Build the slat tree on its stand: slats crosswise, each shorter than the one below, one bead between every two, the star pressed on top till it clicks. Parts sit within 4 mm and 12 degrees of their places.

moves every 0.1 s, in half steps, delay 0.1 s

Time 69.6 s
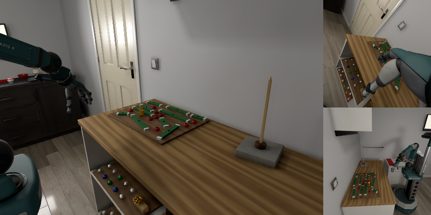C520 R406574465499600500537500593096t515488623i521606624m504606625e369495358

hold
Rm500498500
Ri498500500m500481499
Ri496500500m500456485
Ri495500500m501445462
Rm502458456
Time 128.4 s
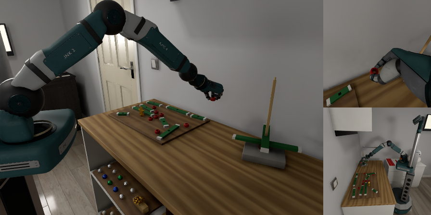C520 R561573482512579561598500481010t515530624i515566625m506544563e460486416

R552416427500514500500
R554418425498514500500
R556420423498514500500
R558424421500514500500
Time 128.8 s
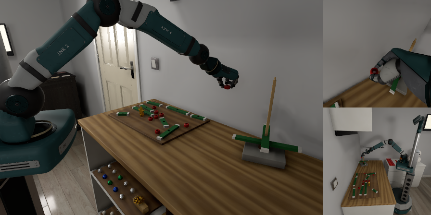C520 R573555466518579559596500471010t515530624i515566625m506544563e459482409

R559428418500514500500
R561436416500514500500
R563444412500514500500
R565456410500514500500
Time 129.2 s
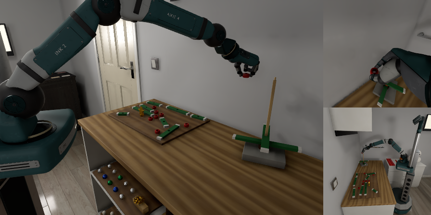C520 R586540449524579557592500461010t515530624i515566625m506544563e463484403

R563468412500514500500
R550486429500512500500
R535496450500508498500
R518500473500504498500
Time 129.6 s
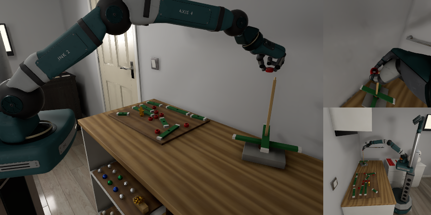C520 R598535433528579554588501453010t515530624i515566625m506544563e470491399

hold
hold
hold
R500516498500500498500
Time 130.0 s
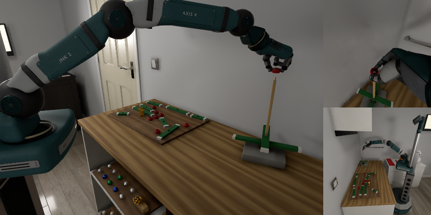C520 R599535431530579554588500452010t515530624i515566625m506544563e470491398

R502530500
R502532500500498498500
R500528500
R498522500
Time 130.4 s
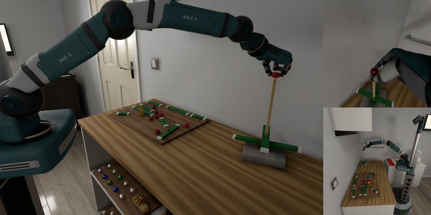C520 R600540431530579554588499452010t515530624i515566625m506544563e470492398

R500524500500500500500
R500538500
R500556500
R500578500
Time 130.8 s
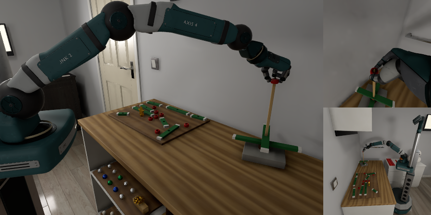C520 R599547431530579554588499452010t515530624i515566625m506544563e471493399

R500596500
R500606500
R500606498
R500604498
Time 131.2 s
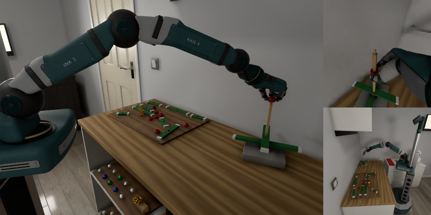C520 R599568431530579554588499452010t515530624i515566625m506544563e475501399

R500604498
R500602500
R500594500
R500568498
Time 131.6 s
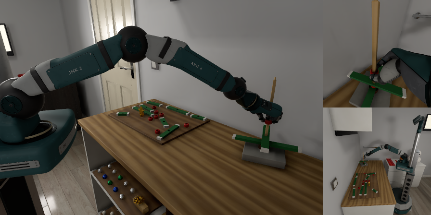C520 R599590431530579554588499452010t515530624i515566625m506544563e480512400

R500542498t500511497i502488497
R500518498t500504499i501496499
Rt500499500i500501500
Rt500497500i500503500
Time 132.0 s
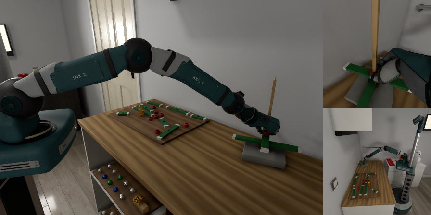C520 R600598431530579554588499452011t515529624i515566625m506544563e481516400

Rt500495500i500505500
R500500500t500490500i500508500m500499505
Rt500493500i500505500m500500506
Rm500501507
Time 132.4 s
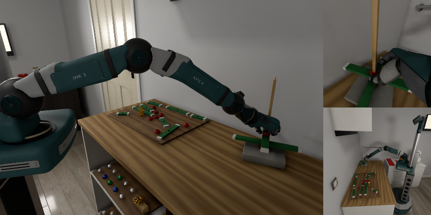C520 R600598431530579554588499452021t515522624i515573625m506544565e481516400

Rm500500506
Rm500499505
hold
hold
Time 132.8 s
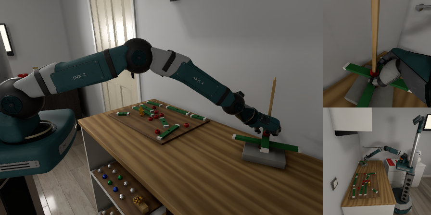C520 R600598431530579554588499452024t515520624i515574625m506543573e481516400

R493488488500502500500m500500501
R485476481
R469474486
R452482499498498500500
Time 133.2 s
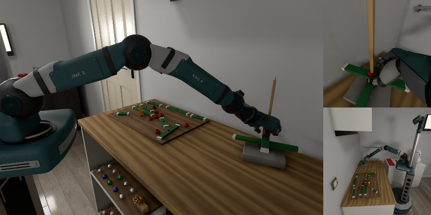C520 R597595429531579553587498451024t515520624i515574625m506543574e479509399

R427488514498494500500
R403492526496492502500
R388494534496488502500
R382498543494486502500
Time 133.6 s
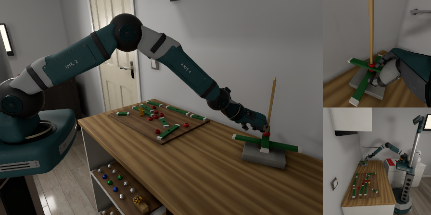C520 R580592431529579553589498455024t515520624i515574625m506543574e471494401

R383500557494482502500
R388500569494480502500
R394500578492476502500
R399500586492474502500
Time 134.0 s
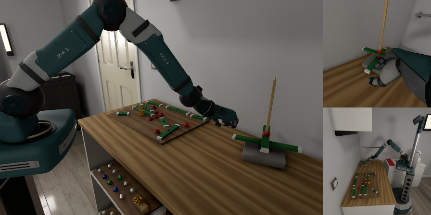C520 R556592443521582553594496467024t515520624i515574625m506543574e462483406

R403500592492472500500
R403500594490470501500
R403498596490468501500
R405498598490468501500
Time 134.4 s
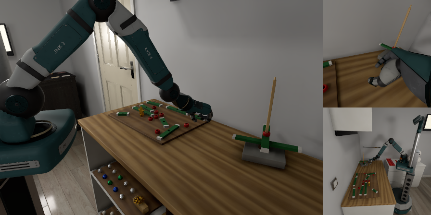C520 R535592460511586551599495488024t515520624i515574625m506543574e453478413

R405498598492468500500
R401500596492468500500
R399500594490466499500
R399498592490466499500
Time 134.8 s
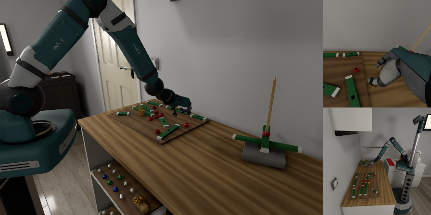C520 R514592479500589546599494511024t515520624i515574625m506543574e445475420

R397498590492466498500
R395500588492464496500
R391500584492464496500
R389498583492464496500
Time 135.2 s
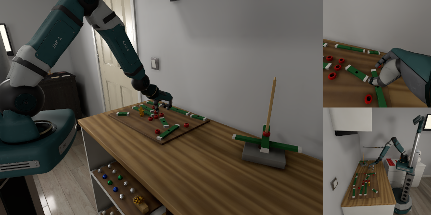C520 R493592496492592539593493537024t515520624i515574625m506543574e437474427

R386498579492464496500
R384498575492464496500
R382498569492464496500
R380498565494464494500
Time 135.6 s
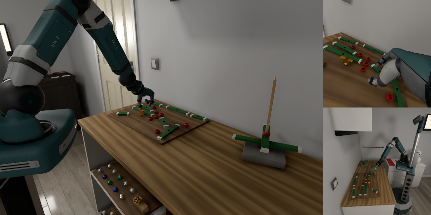C520 R469592511486594529580493560024t515520624i515574625m506543574e428473432

R375500561494464494500
R375500557494464494500
R373500551494464494500
R369498548494464494500
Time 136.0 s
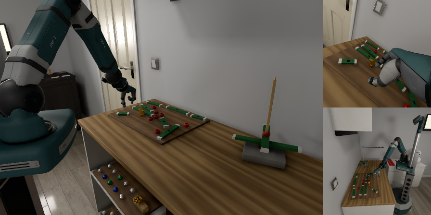C520 R444592522484597520561494579024t515520624i515574625m506543574e418473437

R368498542494464494500
R366500536494462492500
R365500530496462492500
R363500524496464494500
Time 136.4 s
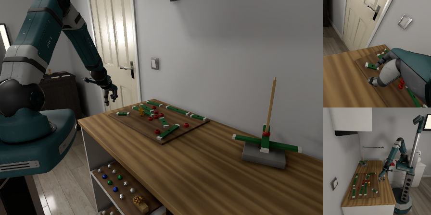C520 R418592529485598511537495593024t515520624i515574625m506543574e408474440

R365498518496466494500
R373498513498468494500
R396498508498474494500
R426500504498482496500
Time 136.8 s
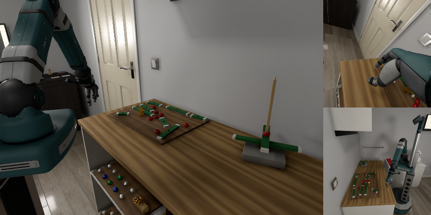C520 R392592532488599505514496599024t515520624i515574625m506543574e399475442

R460500500500490498500
hold
hold
hold
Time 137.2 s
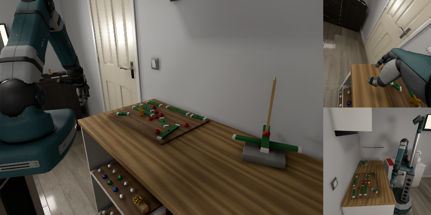C520 R385592532489599504507496600024t515520624i515574625m506543574e397475442

R498500500
hold
B500500498
B500500492
B500500482
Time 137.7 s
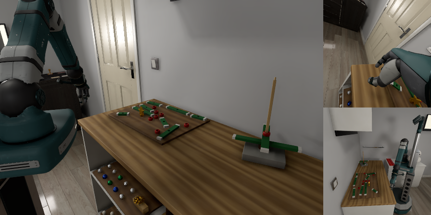C520 R386592532489599504508496600024t515520624i515574625m506543574e397475442

B500500471
R502500500 B500500462
B500500454
B500500446
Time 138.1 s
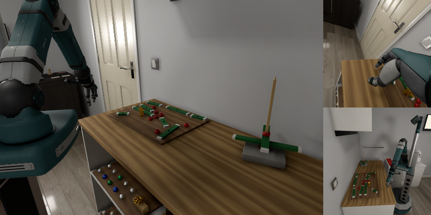C520 R402592531489599506519496598024t515520624i515574625m506543574e403475440

R502498498 B500500439
B500500433
R502500500 B500500427
B500500423
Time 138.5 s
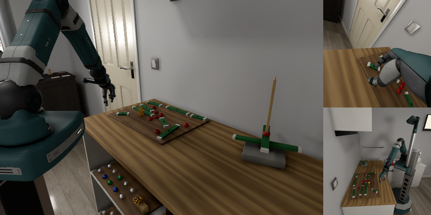C520 R431592525491599508537496593024t515520624i515574625m506543574e414475436

B500500420
B500500418
B500500417
B500500417
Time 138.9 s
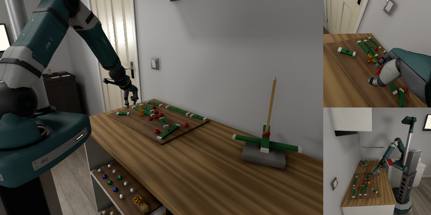C520 R463592510493599509559497581024t515520624i515574625m506543574e426475427

B500500419
B500500422
B500500426
B500500430
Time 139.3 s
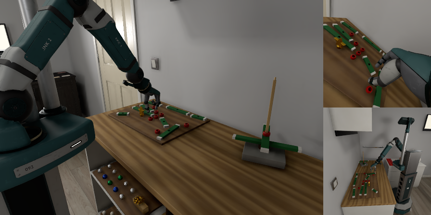C520 R491592489495599511576497565024t515520624i515574625m506543574e435475417

B500500436
B500500443
B500500450
B500500459
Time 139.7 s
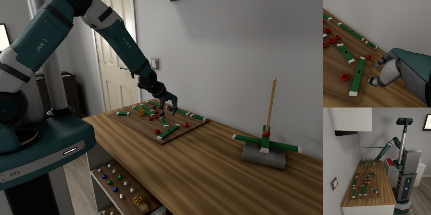C520 R507592469497599512586496551024t515520624i515574625m506543574e440475408

R498500500 B500500468
B500500477
B500500487
R500498502 B498500496
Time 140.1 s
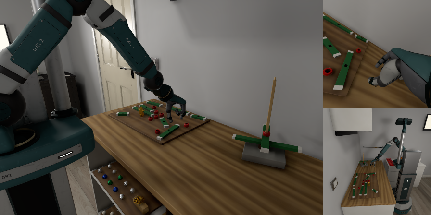C520 R513592460498599512589496544024t515520624i515574625m506543574e442475404

B491500500
B480500500
R496500502 B468500499
B457500499
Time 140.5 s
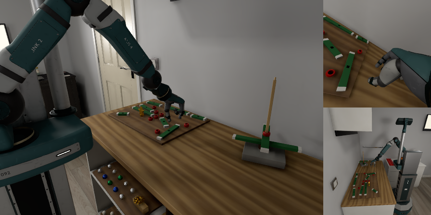C520 R509592466498599512590497544024t515520624i515574625m506543574e437475410

B449500498
B442500498
B436500497
B433500497
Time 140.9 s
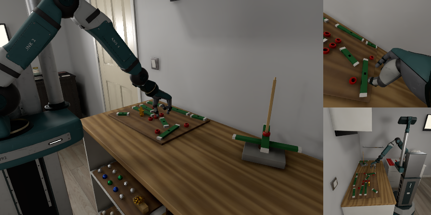C520 R494592484498599512590497544024t515520624i515574625m506543574e422475428

B434500497
B436500497
B441500497
B447500497
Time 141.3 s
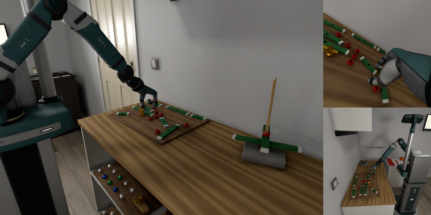C520 R477592504498599512590496543024t515520624i515574625m506543574e405475449

B455500498
B465500498
B477500499
B490500500
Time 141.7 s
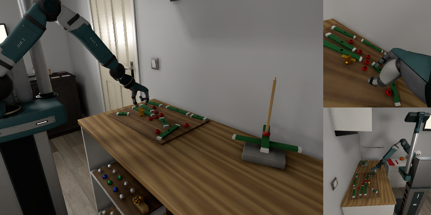C520 R468592516498599512590496543024t515520624i515574625m506543574e395475461

hold
hold
hold
hold
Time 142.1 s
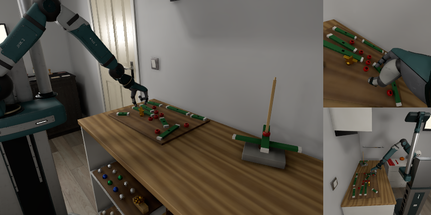C520 R468592516498599512590496543024t515520624i515574625m506543574e395475461

hold
hold
R501498518500496500500
R504496542498492500500
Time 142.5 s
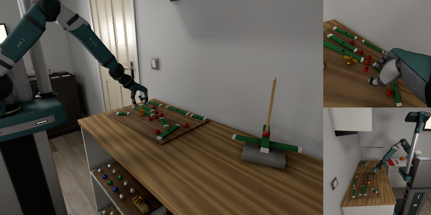C520 R468591518498599512590496544024t515520624i515574625m506543574e395476462

R508494570496486500500
R511494592496482498500
R508500608496480498500
R504506612494478498500
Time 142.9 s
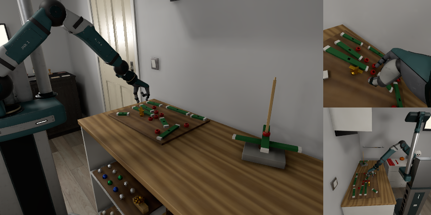C520 R470591535497600508584498554024t515520624i515574625m506543574e397482470

R498518608494478498500
R492532599496480498500
R482546575498484498500
R477554551498488498500
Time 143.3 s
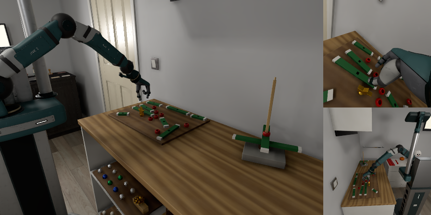C520 R469597555497600503575500566024t515520624i515574625m506543574e400494481

R477550525500492498500
R480542509500496498500
R486524501
hold
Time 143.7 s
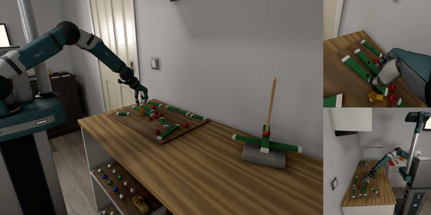C520 R465606558498600503572500569024t515520624i515574625m506543574e400499484

R498500500500500500500
hold
R500504500
R500522500
R498542502
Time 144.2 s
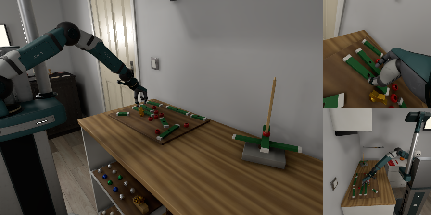C520 R465607559498600503572500569024t515520624i515574625m506543574e400500485

R498550502
R500546502
R500526500
R500510500t500506500i500494500
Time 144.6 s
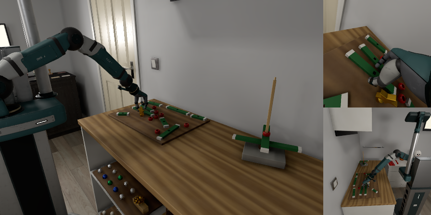C520 R465617559497600502572500569024t515520624i515574625m506543574e402506487

Rt500512500i500488500
R500502500t500512500i500488500
Rt500502499i500497499
Rt501506498i501493498m500500498
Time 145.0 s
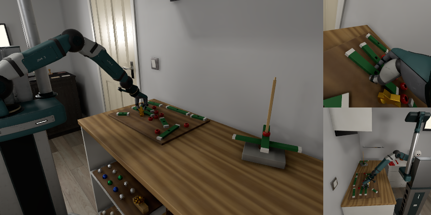C520 R465617559498600503572500569011t515528625i515566626m506543574e402506487

Rt501513496i502487496m500500497
Rt501515496i502486496
R498496498t501516496i502486496m500500497
R498482498m500500497
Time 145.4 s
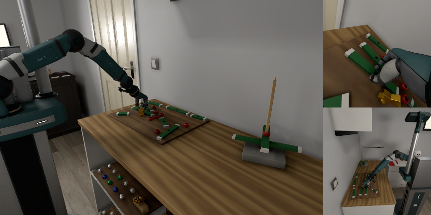C520 R465617559497600503572500569010t515529624i515564625m507543571e402506487

R504464498t502515496m500500497
R520450493500502500500m500500497
R539444486500506500500
R553444479500508500500m500500497
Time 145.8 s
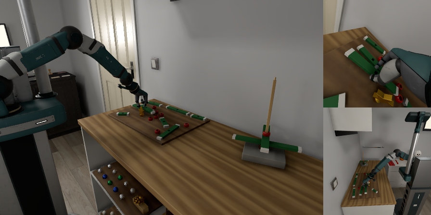C520 R467609558498600503573500568010t515529624i515565625m507543568e402501484

R561448472500510500500
R567462454500512500500m500500497
R572476434500516500500
R575490414500518500500
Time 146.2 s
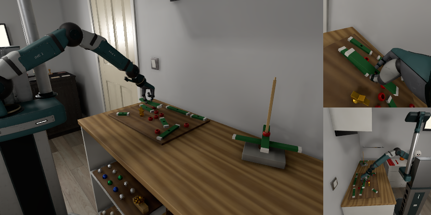C520 R481600550498600503579500562010t515529624i515565625m507544565e406499479

R576498401500520500500m500501499
R576506393500520500500
R574510392500520500500
R572512392500520498500
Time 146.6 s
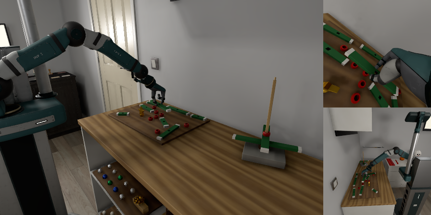C520 R497600530498600503587500550010t515529624i515565625m507544563e413500470

R570514390500520498500
R568516388500520500500
R568518388500520500500
R566518388500520500500
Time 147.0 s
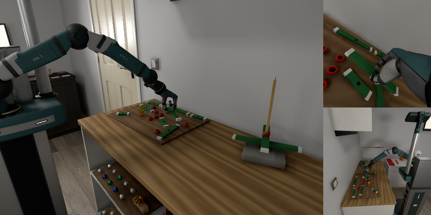C520 R511603507499600504593500536010t515529624i515565625m507544563e420504460

R566520388500520500500
R566520388500518500500
R564520388500518498500
R564522388500518498500
